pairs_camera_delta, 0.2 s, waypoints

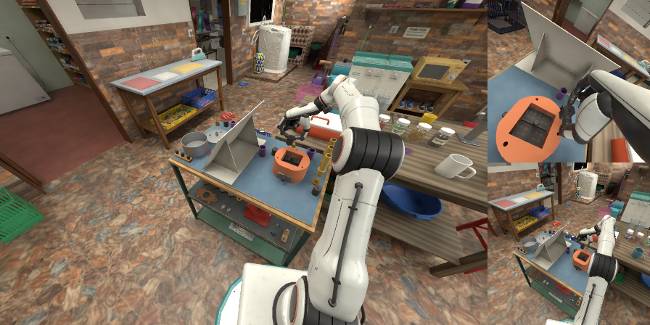R 234 -121 818, -7 78 63, -85 -37 37, 13, tips 24 42 155, 26 88 157, 9 64 89, -15 60 80, -31 59 73. Base. Camera 666, 0 -71 -71

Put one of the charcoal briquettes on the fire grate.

position x=-3 y=+12 z=+6 rotation rx=-1.1 ry=-0.7 rz=-0.1 grip=-13 thumb thumb_x=+1 thumb_y=+17 thumb_z=-7 index index_x=+2 index_y=-16 index_z=-7 middle middle_x=+0 middle_y=+0 middle_z=+0 ring ring_x=+0 ring_y=+0 ring_z=+0 little little_x=+1 little_y=-1 little_z=+0
